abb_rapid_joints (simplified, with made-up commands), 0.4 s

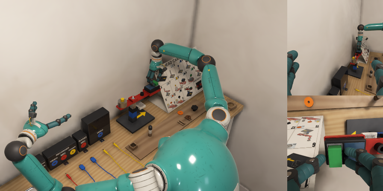R joints 112 70 -100 65 -64 89 106, 554 -372 223, -2 4 -100, 0 100 4, 34, tips 0 -26 146, 12 25 147, -12 25 146. L joints 56 49 39 93 103 -97 62, 467 343 469, 50 -87 -7, -87 -49 -11, 126, tips 0 75 145, 12 -74 147, -12 -74 147. Torso joints 475. Base. Camera -445 738 1297, 55 -56 -62, -70 -71 2
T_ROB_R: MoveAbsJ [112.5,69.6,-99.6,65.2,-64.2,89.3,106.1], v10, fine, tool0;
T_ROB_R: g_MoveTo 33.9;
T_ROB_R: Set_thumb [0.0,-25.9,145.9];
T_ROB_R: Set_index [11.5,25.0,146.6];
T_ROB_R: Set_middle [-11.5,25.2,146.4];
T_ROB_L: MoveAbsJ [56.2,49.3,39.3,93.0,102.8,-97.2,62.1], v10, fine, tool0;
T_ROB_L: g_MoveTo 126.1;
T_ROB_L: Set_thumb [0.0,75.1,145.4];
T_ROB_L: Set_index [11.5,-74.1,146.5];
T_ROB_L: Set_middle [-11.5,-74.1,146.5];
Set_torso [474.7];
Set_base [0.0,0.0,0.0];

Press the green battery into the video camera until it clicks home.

T_ROB_R: MoveAbsJ [112.2,69.6,-99.5,65.2,-64.0,89.2,106.0], v10, fine, tool0;
T_ROB_R: g_MoveTo 6.6;
T_ROB_R: Set_thumb [0.0,-15.6,145.9];
T_ROB_R: Set_index [11.5,16.5,146.6];
T_ROB_R: Set_middle [-11.5,16.2,147.0];
Set_base [0.0,-0.1,0.0];
